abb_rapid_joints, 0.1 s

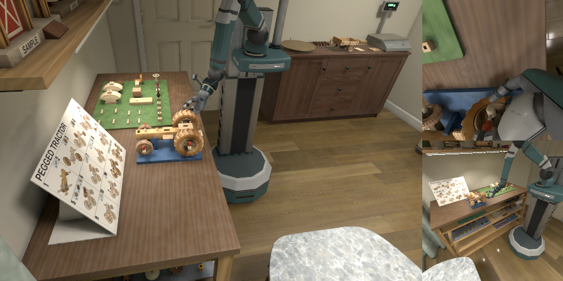R joints 48 44 124 -36 -171, 432 -437 951, 60 -80 -8, 5 13 -99, 22, tips 16 25 124, 21 89 125, 6 34 76. Torso joints 716. Base. Camera 1473 -533 1560, -79 17 -59, 18 98 4
MoveAbsJ [47.6,43.5,123.5,-36.0,-170.9], vmax, fine, tool0;
g_MoveTo 22.2;
Set_thumb [15.7,24.7,124.0];
Set_index [21.2,89.3,125.2];
Set_middle [5.9,34.4,75.8];
Set_torso [716.2];
Set_base [0.0,0.0,0.0];

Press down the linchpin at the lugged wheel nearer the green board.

MoveAbsJ [46.7,43.9,122.0,-34.9,-170.6], vmax, fine, tool0;
g_MoveTo 22.3;
Set_thumb [15.3,23.8,123.9];
Set_index [21.8,89.6,125.4];
Set_middle [5.1,34.4,75.2];
Set_base [0.2,0.0,0.0];
